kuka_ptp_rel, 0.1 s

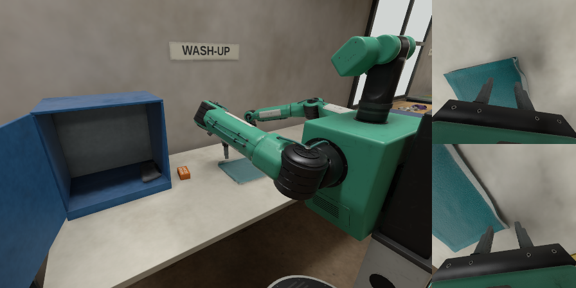R joints 93 16 -113 49 -68 83 -37, 754 -181 64, -16 1 -99, 90 -41 -14, 45. L joints 100 8 -120 60 -62 76 107, 706 53 83, -12 1 -99, 88 -46 -11, 44. Torso joints 587. Base. Camera -207 656 607, 80 -47 -38, -50 -86 0

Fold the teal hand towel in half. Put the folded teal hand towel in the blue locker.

R: PTP_REL {A1 0.72, A2 0.41, A3 -0.34, A4 1.70, A5 -0.21, A6 -1.08, A7 4.94}
R: GRIP(47.5)
L: PTP_REL {A1 0.64, A2 0.74, A3 0.34, A4 3.17, A5 -1.20, A6 -0.88, A7 -0.87}
L: GRIP(47.4)
